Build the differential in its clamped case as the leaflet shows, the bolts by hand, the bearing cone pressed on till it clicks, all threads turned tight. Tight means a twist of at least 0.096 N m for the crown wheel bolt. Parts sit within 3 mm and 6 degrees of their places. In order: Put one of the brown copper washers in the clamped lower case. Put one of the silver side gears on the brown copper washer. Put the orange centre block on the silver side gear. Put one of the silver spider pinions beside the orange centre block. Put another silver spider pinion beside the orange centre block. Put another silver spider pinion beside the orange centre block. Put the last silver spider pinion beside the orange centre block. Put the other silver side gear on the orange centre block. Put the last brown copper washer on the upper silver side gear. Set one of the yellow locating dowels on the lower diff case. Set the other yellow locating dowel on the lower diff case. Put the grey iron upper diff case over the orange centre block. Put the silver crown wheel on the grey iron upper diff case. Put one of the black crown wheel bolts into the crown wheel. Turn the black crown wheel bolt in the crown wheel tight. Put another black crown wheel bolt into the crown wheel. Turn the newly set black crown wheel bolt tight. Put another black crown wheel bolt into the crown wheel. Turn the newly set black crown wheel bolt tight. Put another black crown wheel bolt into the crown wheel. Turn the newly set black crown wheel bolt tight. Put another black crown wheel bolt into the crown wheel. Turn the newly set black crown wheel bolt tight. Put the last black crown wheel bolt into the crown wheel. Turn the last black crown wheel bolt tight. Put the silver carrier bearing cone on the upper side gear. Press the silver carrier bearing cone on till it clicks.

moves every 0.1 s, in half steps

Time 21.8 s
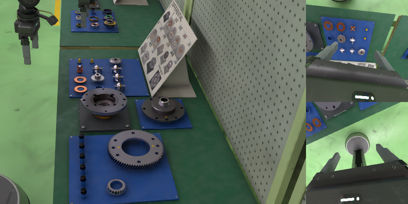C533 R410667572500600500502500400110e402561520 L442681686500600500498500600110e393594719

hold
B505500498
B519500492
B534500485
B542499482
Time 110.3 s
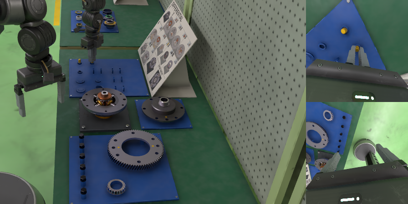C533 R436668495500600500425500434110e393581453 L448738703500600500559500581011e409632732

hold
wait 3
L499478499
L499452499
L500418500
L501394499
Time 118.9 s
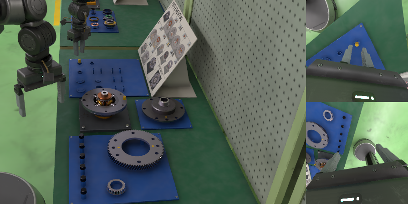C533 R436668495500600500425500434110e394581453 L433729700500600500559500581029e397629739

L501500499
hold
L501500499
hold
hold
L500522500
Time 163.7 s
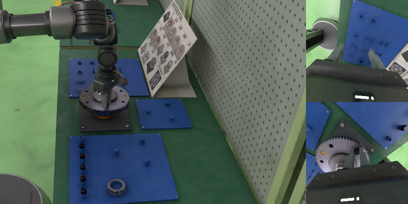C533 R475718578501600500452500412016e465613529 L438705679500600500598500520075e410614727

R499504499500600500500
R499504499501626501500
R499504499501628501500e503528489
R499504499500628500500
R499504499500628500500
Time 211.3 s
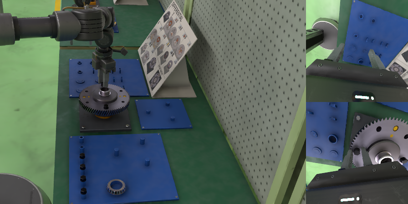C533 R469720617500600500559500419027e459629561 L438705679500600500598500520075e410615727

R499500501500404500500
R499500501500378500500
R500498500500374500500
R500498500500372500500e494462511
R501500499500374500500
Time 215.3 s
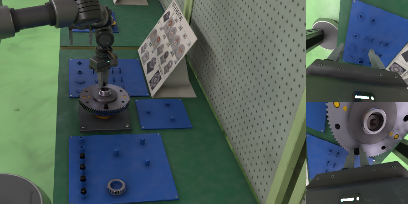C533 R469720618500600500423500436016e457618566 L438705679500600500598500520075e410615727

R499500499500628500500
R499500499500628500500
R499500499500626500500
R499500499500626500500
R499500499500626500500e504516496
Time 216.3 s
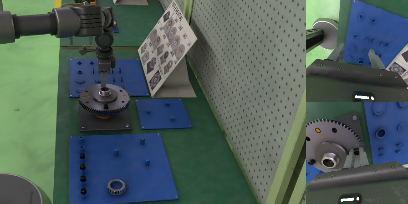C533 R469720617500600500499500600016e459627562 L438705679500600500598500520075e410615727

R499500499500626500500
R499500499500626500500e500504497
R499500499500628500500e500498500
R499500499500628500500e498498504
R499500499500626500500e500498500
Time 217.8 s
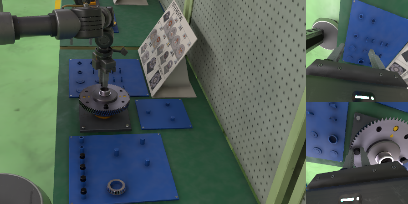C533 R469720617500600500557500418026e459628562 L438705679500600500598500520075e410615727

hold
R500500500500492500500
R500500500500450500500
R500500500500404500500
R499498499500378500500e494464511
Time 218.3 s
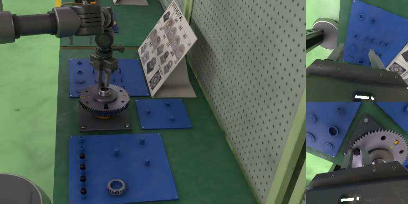C533 R469720617500600500587500450027e459627562 L438705679500600500598500520075e410615727

R499498499500374500500
R500498500500372500500
R500500500500372500500
R500500500500372500500
R500500500500372500500e499492501
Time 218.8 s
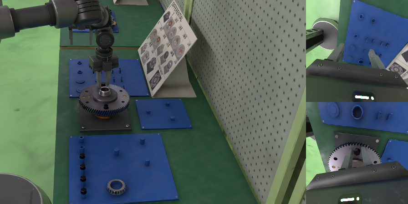C533 R469720617500600500582500558027e457618566 L438705679500600500598500520075e410615727

R500500500500374500500e500502500
R500500497500374500500e500500500
R501498499500372500500e500498500
R500500500500374500500e500500500
R500500500500374500500e500500500
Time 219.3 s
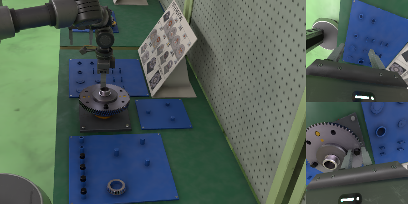C533 R469720617500600500484500599027e457618566 L438705679500600500598500520075e410615727

R500498500500372500500e500500500
R500500500500372500500e500500500
R499500499500374500500e500500500
R499500499500372500500e500500500
R500500500500372500500e500500500
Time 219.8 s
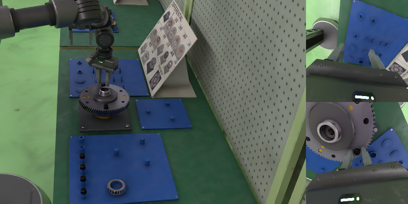C533 R469720617500600500404500528027e457618566 L438705679500600500598500520075e410615727

R500500500500372500500e500500500
R500498500500374500500e500500500
R500500500501374501500e500500500
R500500500501376501500e500498500
R500500500500396500500e500500500
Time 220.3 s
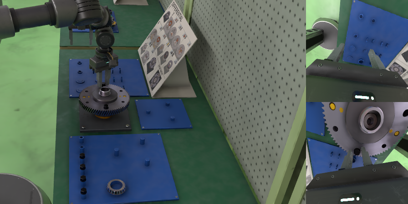C533 R469720617500600500432500427027e457618566 L438705679500600500598500520075e410615727

R499500499500422500500
R499500499500452500500
R500498500500474500483
R500500500500490500500
hold
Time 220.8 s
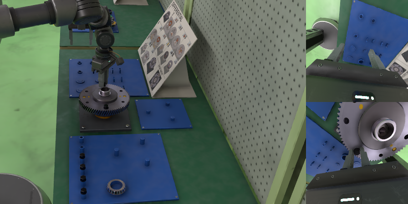C533 R469720617500600500458500409017e456617566 L438705679500600500598500520075e410615727

hold
hold
hold
R500500500500550500494
R500502500500600500500
R500502500500626500500
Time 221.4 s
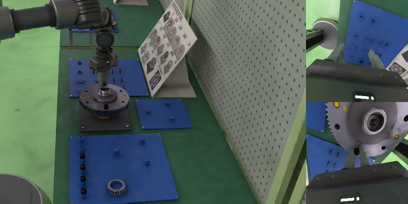C533 R469720617500600500423500436016e457619565 L438705679500600500598500520075e410615727

R500502500500626500500
R499500499500628500500
R499500499500628500500
R499500499500628500500e505524493
R499500499500626500500e501508499
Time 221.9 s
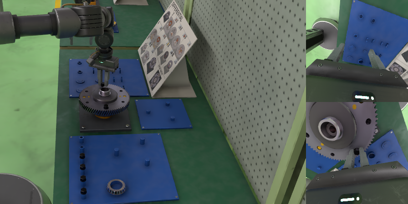C533 R469720617500600500409500542016e459627562 L438705679500600500598500520075e410615727

R499502499500626500500e501502501
R499502499500628500500e501500501
R499500499500628500500e501498501
R499500499500628500500e500500500
R499500499500626500500e500500500
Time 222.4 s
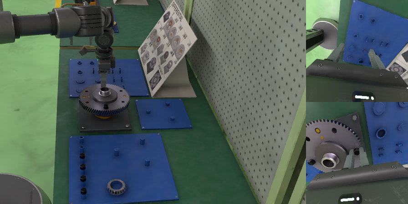C533 R469720617500600500499500600016e459627562 L438705679500600500598500520075e410615727

R499500499500626500500e500500500
R499500499500626500500e501498501
R499500499500626500500e499502499
R499500499500626500500e503502500
R500500500500626500500e501502501
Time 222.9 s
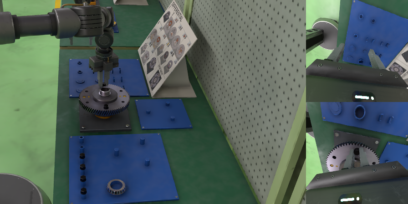C533 R469720617500600500589500545016e459628562 L438705679500600500598500520075e410615727

R500500500500628500500e501502501
R500500500500628500500e501500501
R500500500500628500500e501498501
R500500500500624500500e500498500
R500500500500604500500
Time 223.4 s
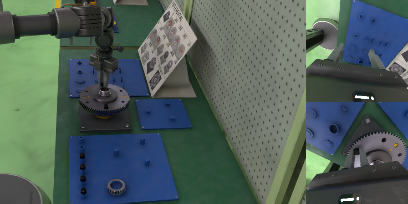C533 R469720617500600500580500440016e459628562 L438705679500600500598500520075e410615727

R500500500500578500500
R500500500500550500500e503510500
R500500500500526500511
R500500500500510500500e499492501
hold
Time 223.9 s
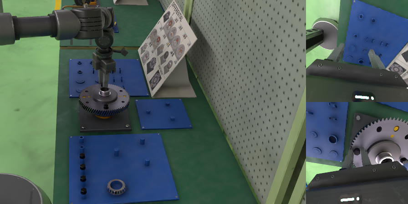C533 R469720617500600500557500418027e459629562 L438705679500600500598500520075e410615727

hold
R499500499500492500500
R499500499500450500500
R500500500500404500500
R500500500500378500500
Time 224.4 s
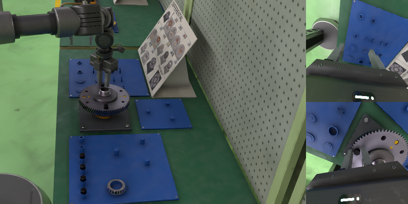C533 R469720617500600500587500451027e459627563 L438705678500600500598500520075e410615727

R500500500500374500500e494460511
R500498500500372500500
R501498499500372500500
R499498499500372500500e497484505
R499500499500374500500e500494500
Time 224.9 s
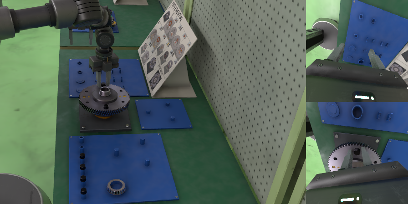C533 R469720617500600500582500557027e457619566 L438705679500600500598500520075e410615727

R500500500500374500500e500496500
R501502499500372500500e500500500
R500498500500372500500e500498500
R500500500500372500500e500500500
R500500500500374500500e500502500
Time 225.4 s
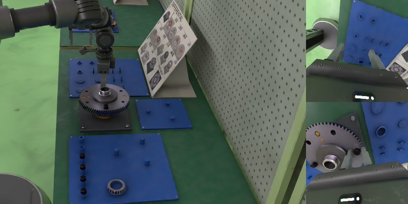C533 R469720617500600499484501599027e457618566 L438705679500600500598500520075e410615727

R500500500500372500500e501504499
R500498500501374501500e500498500
R501500499500374500500e500500500
R500500500500374500500e500500500
R499500501500374500500e500498500
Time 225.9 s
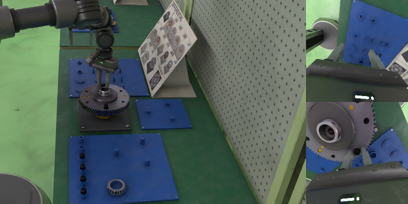C533 R469720617500600500404500528027e457619566 L438705679500600500598500520075e410615727

R500500500500374500500e500498500
R499500499500374500500e500502500
R499498499500372500500e500502500
R500498500500378500500e500502500
R500500500500396500500e500500500
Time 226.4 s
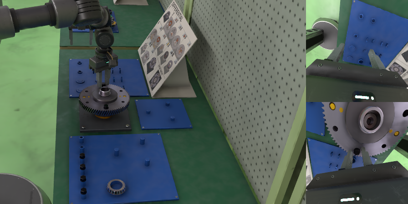C533 R469720617501600500431500427027e457618566 L438705679500600500598500520075e410615727

R500500500500422500500
R500500500500452500500
R500500500499474501483
R499500499500490503500
hold
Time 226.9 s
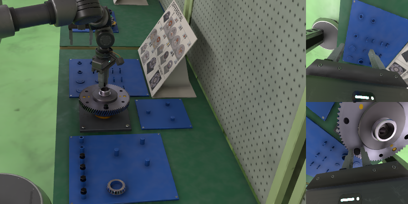C533 R469720617500600500458500409017e456617567 L438705679500600500598500520075e410615727

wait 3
R499500499500500500493
hold
hold
R500500500500546500500
R500502500500592500500
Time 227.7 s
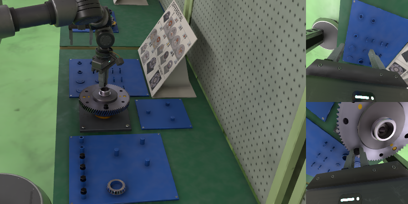C533 R469720617500600500449500414016e457618566 L438705679500600500598500520075e410615727

R500502500500616500500
R500502500499618499500
R500502500499618499500
R499502499500620500500
R499502499500618500500e506526492
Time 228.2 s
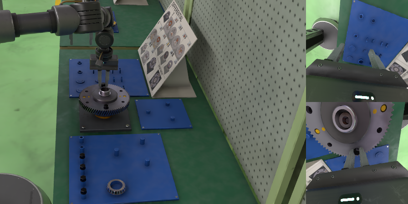C533 R469720617500600500400500500016e458626563 L438705679500600500598500520075e410615727

R499502499500618500500e504514496
R499502499500618500500e501504499
R499502499500618500500e501504499
R499502499500618500500e501504499
R499502499500616500500e500498500
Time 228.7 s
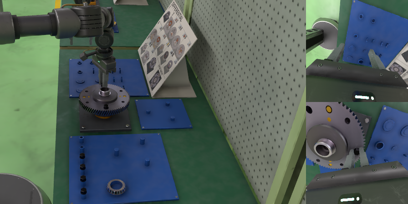C533 R469720617500600500450500586016e459628562 L438705679500600500598500520075e410615727

R499502499500616500500e500498500
R499502499500618500500e500498500
R499502499500618500500e500500500
R499502499500618500500e500502500
R499502499500616500500e501504501
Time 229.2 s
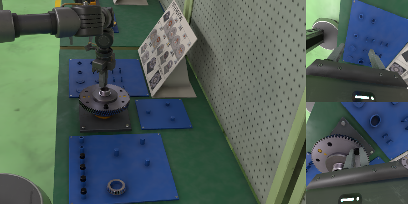C533 R469720617500600500548500588016e459627562 L438705679500600500598500520075e410614727

R499502499500616500500e501504499
R499502499500606500500e501500501
R499502499500592500500
R500502500499580501500e497498505
R499502499500574500500
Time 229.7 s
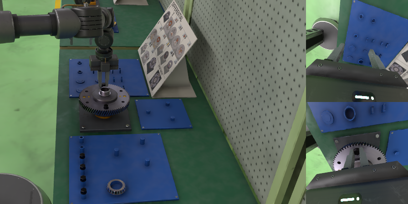C533 R469720617500600500598500519016e459628562 L438705678500600500598500520075e410615727

R499502499500562500500
R500500500500548500500e501498501
R499500499499530501500
hold
R500500500500504500500
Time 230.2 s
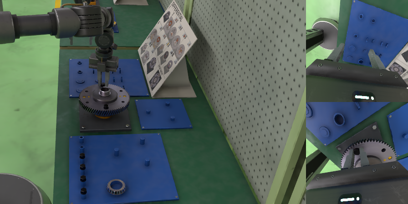C533 R469720617500600500599500485017e459628562 L438705679500600500598500520075e410615727

hold
hold
R500500500500502500510
R500500500500502500509
hold
hold
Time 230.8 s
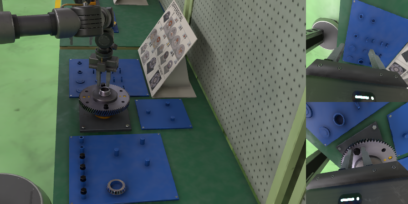C533 R469720617500600500599500484026e459628563 L438705679500600500598500520075e410615727

hold
hold
R500476500
R499450496500498500500e500446494
R499434474500484500500e506426473
R493436447500466500500
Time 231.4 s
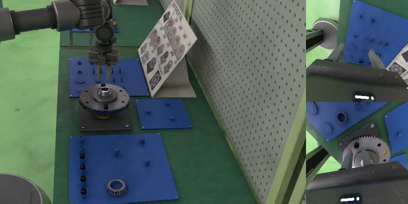C533 R469711614500600500600500491026e459619560 L438705679500600500598500520075e410615727

R492458416500446500500
R490484393500432500503
R489500383500424503500
R488502382500424503500
R488500385499424501500e506476396
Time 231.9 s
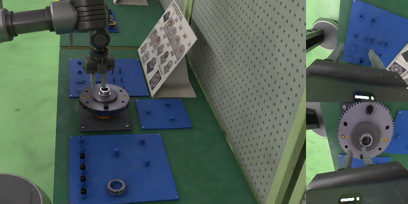C533 R466707587500600500587500550029e464610536 L438705678500600500598500520075e410615727

R488500385500424500500e497472401
R488500385500424500500e491474400
R488500382500424500500e487484396
R488500382499424501503e483490394
R488502385499424501500e477494397
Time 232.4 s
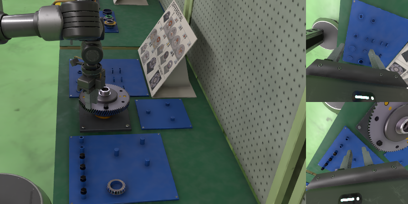C533 R463707557500600500536500593032e462605509 L438705678500600500598500520075e410615727

R489502386500424500500
R488504387500422500500e464516385
R489518395499422501500e465534395
R491536409500424500500e466556405
R493560426500426500500e474564432
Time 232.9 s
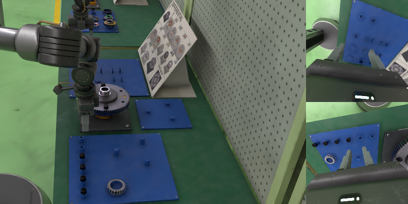C533 R460712531500600501470499595032e453611481 L438705678500600500598500520075e410615727

R493574442499430499500e481564452
R497570460499442499500e488558468
R496554474500458500500e489554475
R499528487500478500500
R499510496
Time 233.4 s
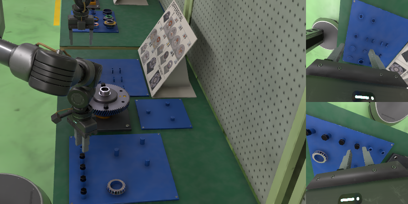C533 R460726523500600500436500577032e450624473 L438705678500600500598500520075e410615727

hold
hold
hold
hold
R500514500
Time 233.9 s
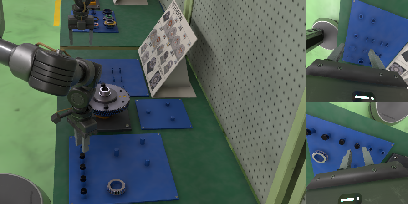C533 R460726523500600500437500577032e450624473 L438705678500600500598500520075e410615727

R500530500
R500540500
R500538500
R500530500
R499520501
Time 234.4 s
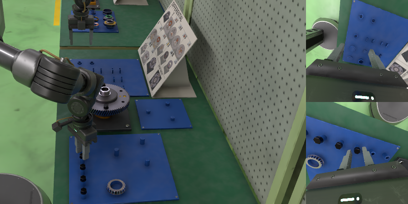C533 R460735524500600500437500577032e451630474 L438705678500600500598500520075e410615727

R499510501
hold
hold
R500500500500500500468
hold
hold
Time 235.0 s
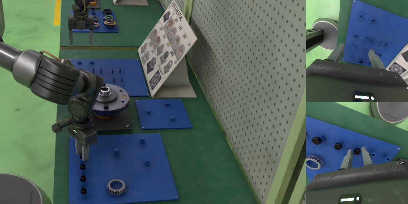C533 R460736524500600500437500577021e451631474 L438705678500600500598500520075e410615727

hold
hold
hold
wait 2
R500482500
R500460500
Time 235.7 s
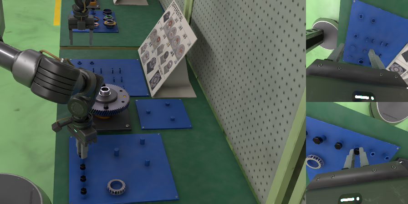C533 R460733524500600500437500577016e451631474 L438705678500600500598500520075e410615727

R500438500
R499424501
R500398500e488428489
R500380503500496500500e484416491
R497392521499478501500
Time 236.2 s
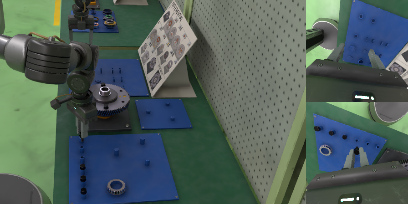C533 R460709524501600501435500576016e448616471 L438705678500600500598500520075e410615727

R496420544499454501500
R496456565499434501500
R499484576499424501500
R497498578500420500500e537486574
R497500578501420501500
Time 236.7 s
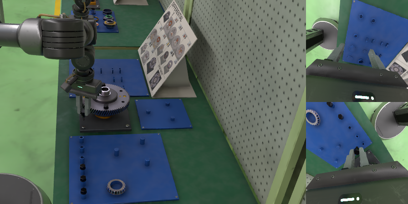C533 R459701541500600500403500524016e454607485 L438705679500600500598500520075e410615727

R496500576501420501500
R494500578500420500500
R496500579501418499500
R497500581501418499500
R496500579501418501500e515490583
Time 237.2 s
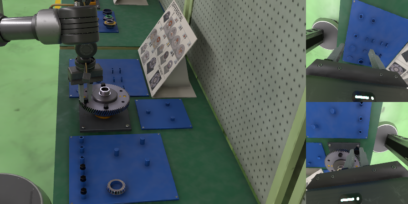C533 R458702561500600500411500454016e461606505 L438705679500600500598500520075e410615727

R494500578500420500500
R496500573500422500500
R496500571500426500500
R497500559500438500500
R497502548501448499500
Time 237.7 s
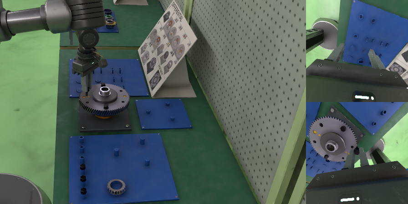C533 R457702579500600499456499410016e463604524 L438705679500600500598500520075e410615727

R496512541503456500500
R498524534500462500500
R499540523500476500500
R501548510500490500500
R500544500
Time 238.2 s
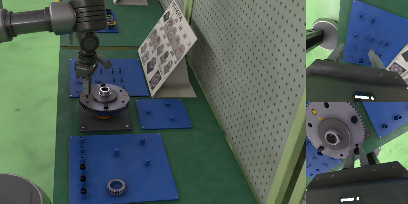C533 R457710585500600500477500403016e464610532 L438705679500600500598500520075e410615727

R499530499
R499514499
hold
hold
hold
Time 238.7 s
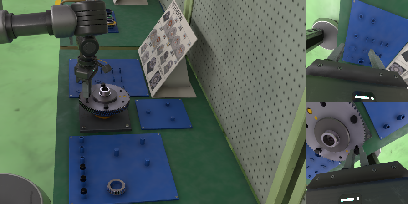C533 R456713585500600500477500403016e465613533 L438705679500600500598500520075e410615727

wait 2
R500502500
R500512500
R500522500
R500526500
R500524500
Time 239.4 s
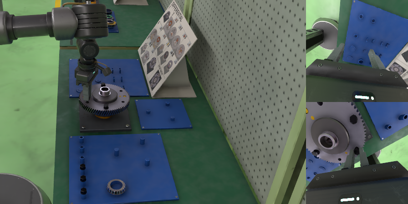C533 R457717585500600500477500403016e465616533 L438705679500600500598500520075e410615727

R500516500
hold
hold
hold
R500502500500550500504
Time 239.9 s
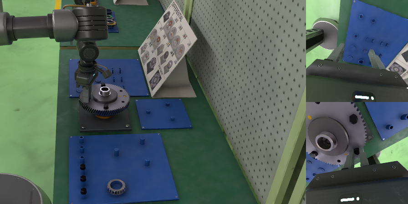C533 R457718585500600500477500403016e465618534 L438705679500600500598500520075e410615727

R500502500500600500500e502512496
R500502500500626500500
R500502500500628500500
R500502500500628500500
R500502500500628500500
